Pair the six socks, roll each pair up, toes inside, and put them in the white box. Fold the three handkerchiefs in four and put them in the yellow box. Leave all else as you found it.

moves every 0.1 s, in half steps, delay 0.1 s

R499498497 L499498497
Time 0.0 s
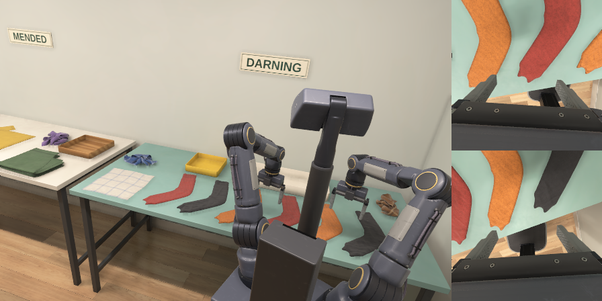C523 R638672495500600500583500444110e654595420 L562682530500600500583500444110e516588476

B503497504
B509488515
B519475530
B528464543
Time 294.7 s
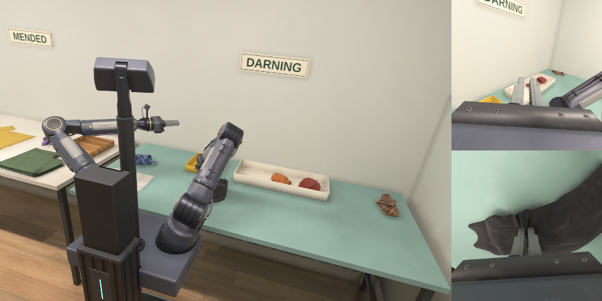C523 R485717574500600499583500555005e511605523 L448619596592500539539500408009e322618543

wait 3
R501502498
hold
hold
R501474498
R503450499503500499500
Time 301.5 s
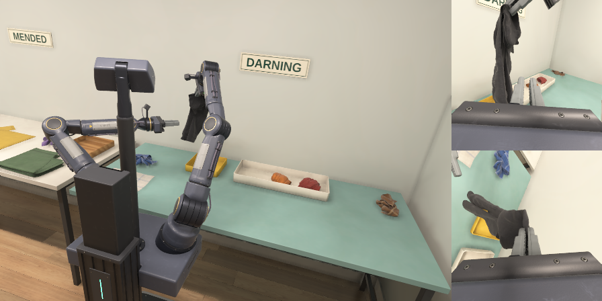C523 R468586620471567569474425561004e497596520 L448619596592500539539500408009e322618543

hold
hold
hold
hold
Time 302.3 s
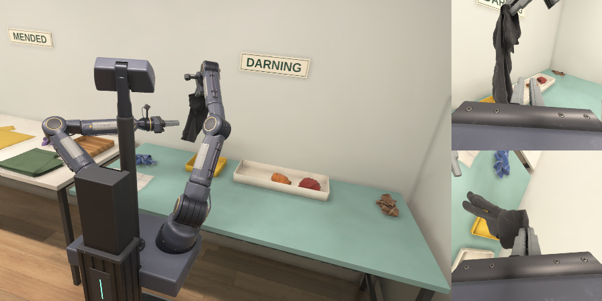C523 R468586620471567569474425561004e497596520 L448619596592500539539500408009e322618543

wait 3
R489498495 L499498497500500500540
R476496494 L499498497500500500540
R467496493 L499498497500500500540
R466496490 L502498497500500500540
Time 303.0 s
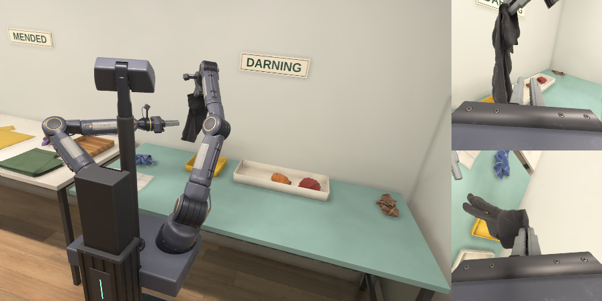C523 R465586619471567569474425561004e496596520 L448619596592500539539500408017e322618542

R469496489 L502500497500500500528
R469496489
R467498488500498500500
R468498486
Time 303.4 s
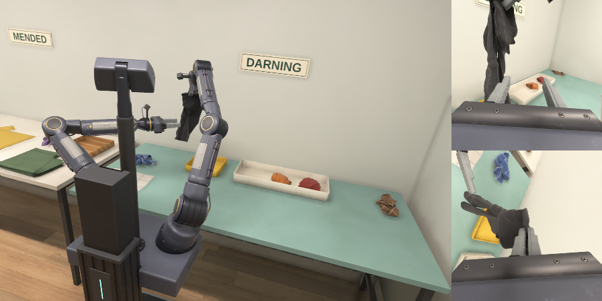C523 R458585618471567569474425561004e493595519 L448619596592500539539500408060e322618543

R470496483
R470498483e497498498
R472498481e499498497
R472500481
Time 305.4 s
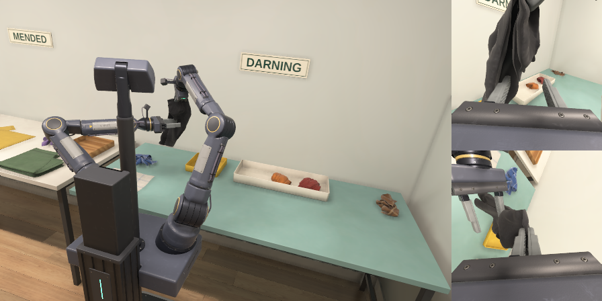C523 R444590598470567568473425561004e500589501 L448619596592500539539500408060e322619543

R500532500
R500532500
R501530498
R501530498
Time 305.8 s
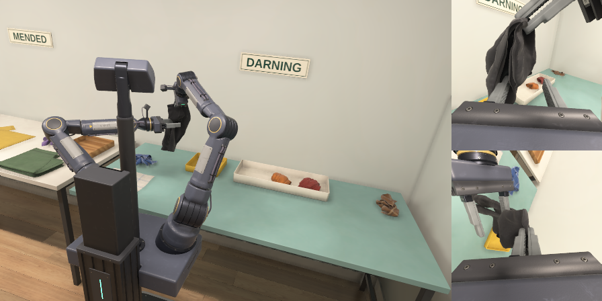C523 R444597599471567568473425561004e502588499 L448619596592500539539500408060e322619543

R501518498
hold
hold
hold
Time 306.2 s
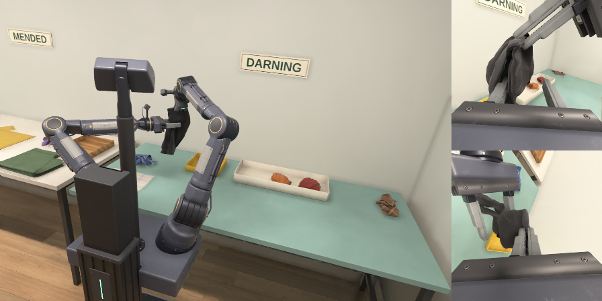C523 R444602599471567568473426561004e503588498 L448619596592500539539500408060e322619543

hold
hold
hold
hold
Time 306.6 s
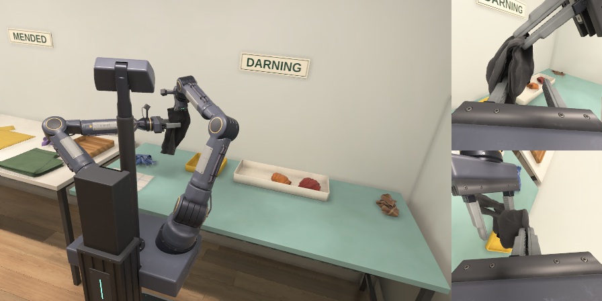C523 R444601599471567568473426561004e503588498 L448619596592500539539500408060e322619543

hold
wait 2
R501502496
R501506496
R502506494
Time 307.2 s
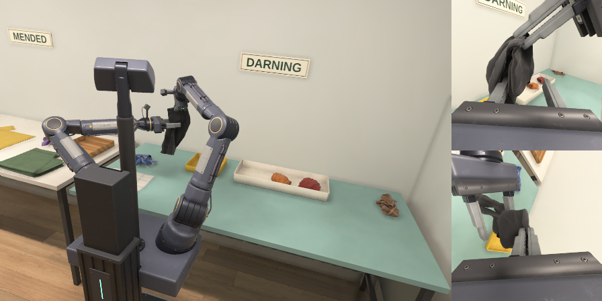C523 R444602599471567568473426561004e503588498 L448619596592500539539500408060e322619543

R502504494
R501502496
hold
hold
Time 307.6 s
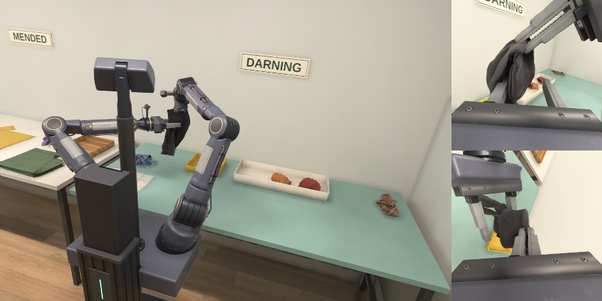C523 R444603599470567568473425561004e503588497 L448619596592500539539500408060e322619543

hold
L501498496500500500460
L501498496500500500460
L501498498500500500460
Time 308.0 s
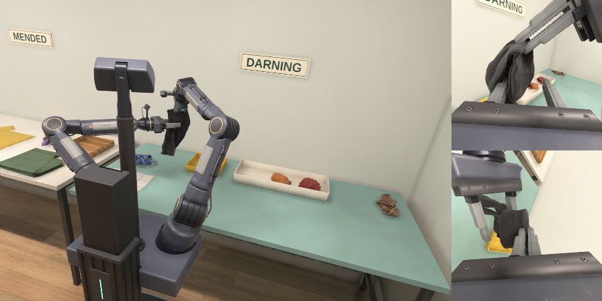C523 R444603599471567568473426561004e503588498 L448619596592500539539500408060e322618543

L501498498500500500460
L501498498502500501471
hold
hold
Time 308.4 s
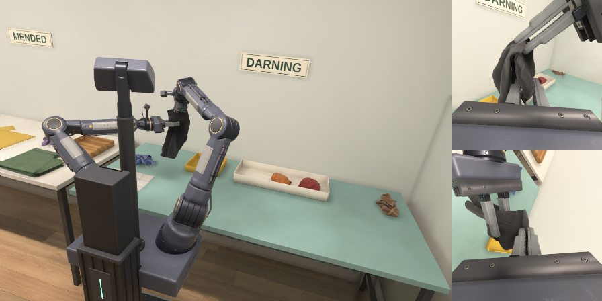C523 R444603599471567568473426561004e503588498 L448619596592500539539500408020e322618543

hold
hold
hold
hold
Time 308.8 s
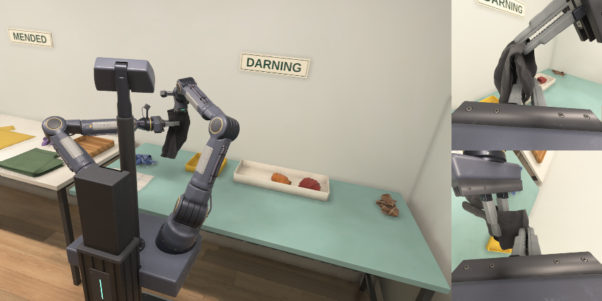C523 R444603599471567568473426561004e503588498 L448619596592500539539501408014e322618543

hold
hold
hold
hold
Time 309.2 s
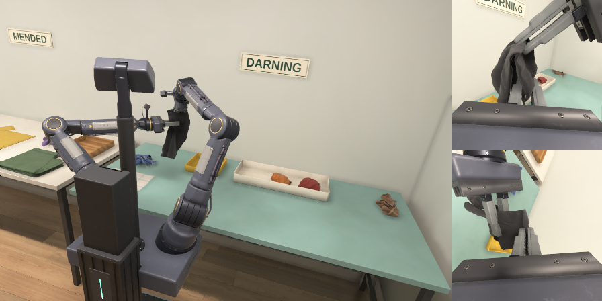C523 R444603599471567568473426561004e503588498 L448619596592500539539501408014e322618543

L501500496500500500496
hold
L499498497500500500496
hold
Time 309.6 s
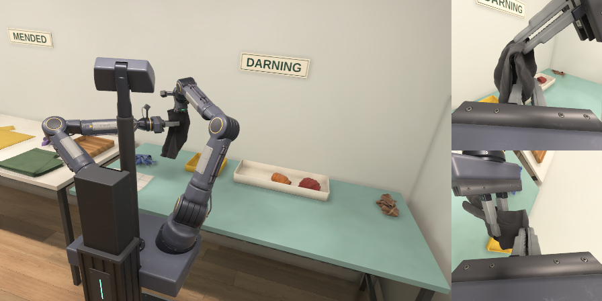C523 R444603599471567568473426561004e503588498 L448619596592500539539500408010e322618543

L501498498500500500497
hold
hold
L501498496500500500497
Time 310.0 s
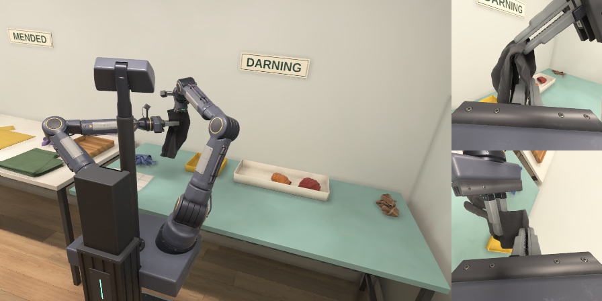C523 R444603599471567568473426561004e503588498 L448619596592500539539500408005e322618543

hold
hold
L501500498500500500504
hold
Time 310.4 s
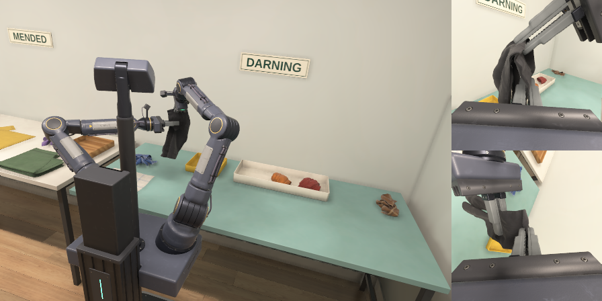C523 R444603599471567568473426561004e503588498 L448619596592500539539500408004e322618542

hold
hold
hold
hold
hold
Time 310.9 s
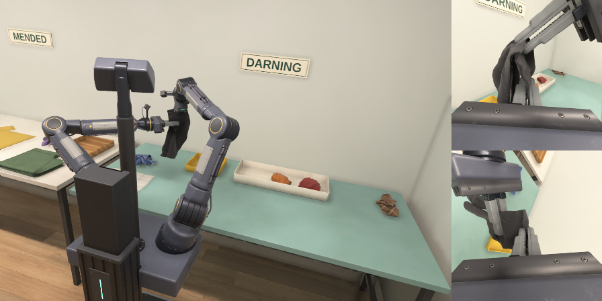C523 R444603599471567568473426561004e503588498 L448619596592500539539500408004e322618543

hold
hold
hold
hold
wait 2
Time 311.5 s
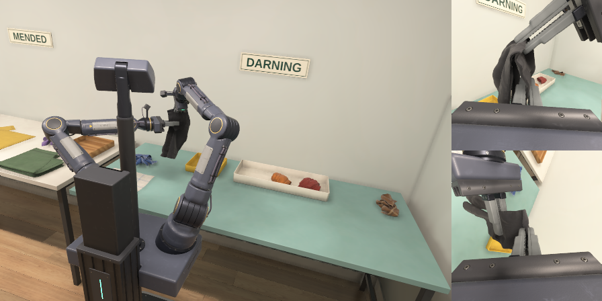C523 R444603599471567568473426561004e503588498 L448619596592500539539500408004e322618543

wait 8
R495500508500502500500
R488502518
R485508523
R486510525
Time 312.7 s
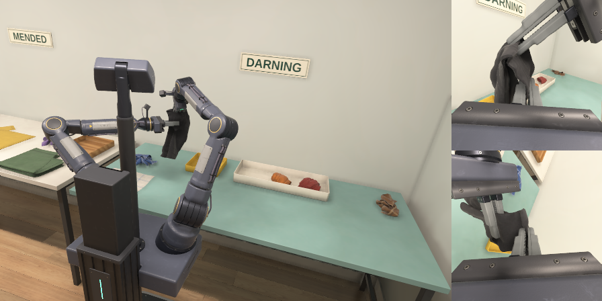C523 R442604602471567568474426562004e502589500 L448619596592500539539500408004e322618543

R487512520
R486516517
R490520515
R491522513
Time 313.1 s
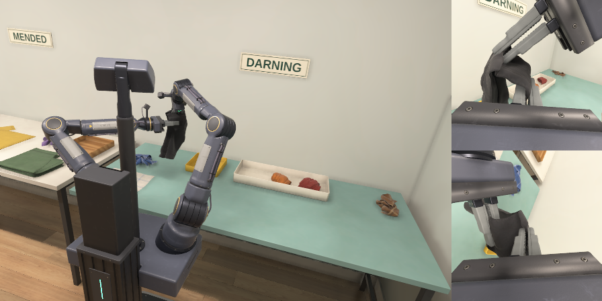C523 R439608606472568568474426562004e500590505 L448618597592500539539500408005e322618542

R495512508 L504500491502502501504
hold
hold
hold
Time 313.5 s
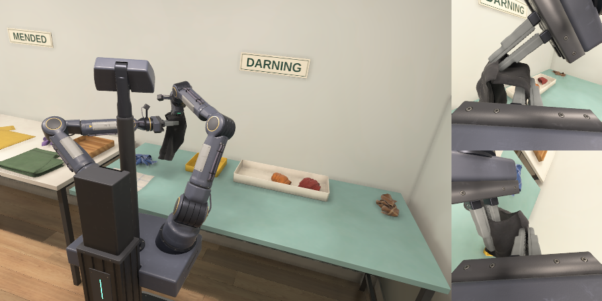C523 R439610607472568568473426562004e500590506 L447619597592500540540499408005e322618542

hold
hold
hold
hold
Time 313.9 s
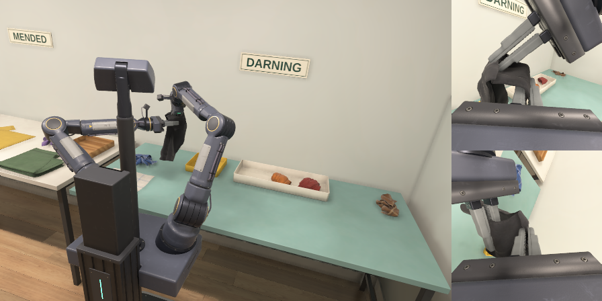C523 R439610607472568568473426562004e500590506 L447619597592500540540500408005e322618542

hold
hold
hold
hold
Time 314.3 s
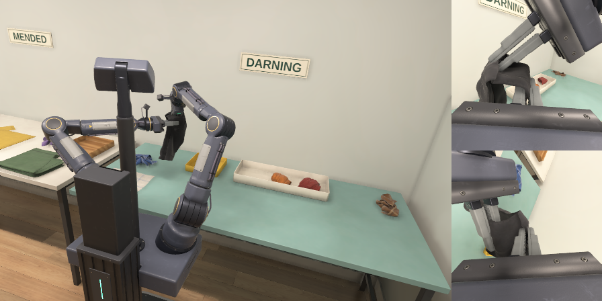C523 R439610607472568568473426562004e500590506 L447619597592500540540500408005e322618542

hold
hold
hold
hold
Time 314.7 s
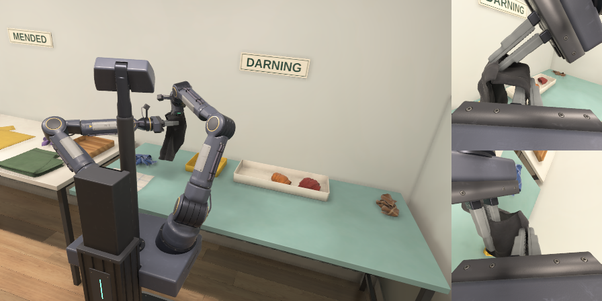C523 R439610607472568568473426562004e500590506 L447619597592500540540500408005e322618542

hold
hold
hold
R502498497500500500500
hold
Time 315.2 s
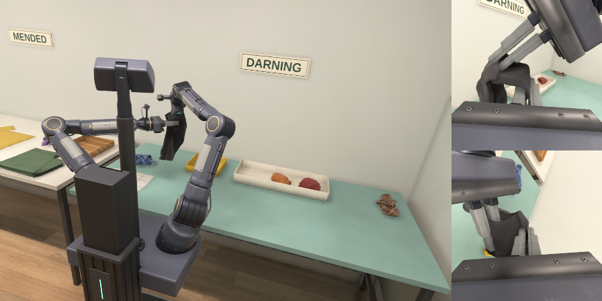C523 R439610607472568568473426562004e500590506 L447619597592500540540500408005e322618542

hold
hold
R497498501502500501518
hold
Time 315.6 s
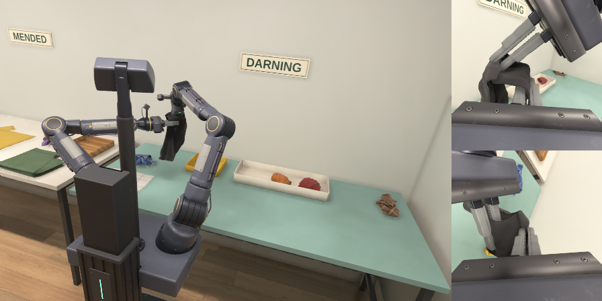C523 R439610607472568567473427563004e500590506 L447619597592500539539500408005e322618542

hold
hold
R501500498
L501498498
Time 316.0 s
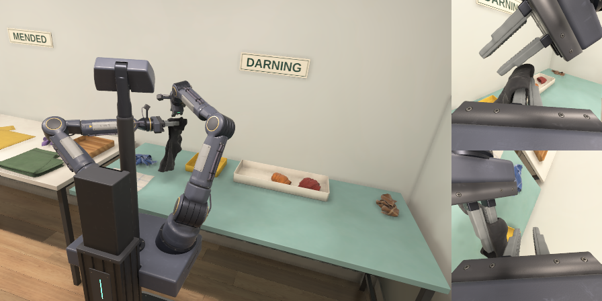C523 R438610607472568568473427563022e500590506 L448619596592500539539500408004e322618542

hold
hold
hold
hold
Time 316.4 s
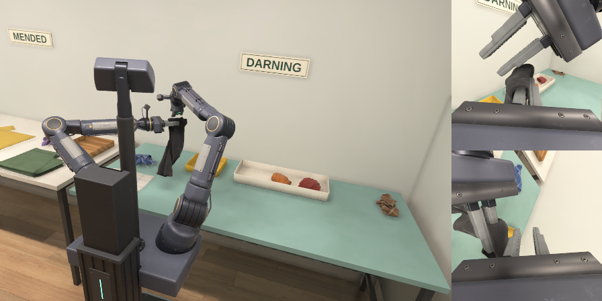C523 R438610607472568568473427563022e500590506 L448619596592500538538500408004e322619543

R504472486502500501540
R508448474502498501540
R515442459502498501540
R524456449502500501540
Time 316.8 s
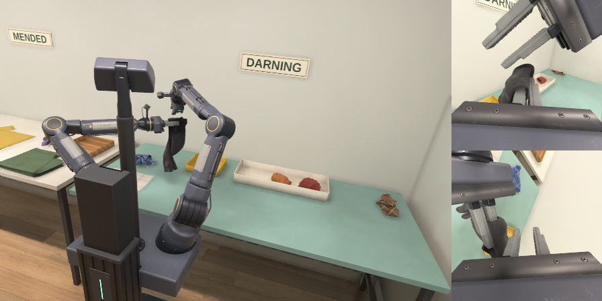C523 R439605605471567568474426562031e500590505 L448619596592500539539500408004e322619543

R534474444505500503540
R541490441509500504540
R547500442509500504536
R547504442509500504500
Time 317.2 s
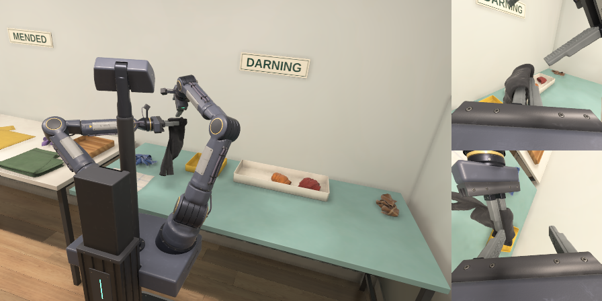C523 R445599594470564570475423559088e505587492 L448619596592500538538500408004e322619543

R551506445507500504500
R551508445507498504500
R551512447506498502500
R547514450506500502500
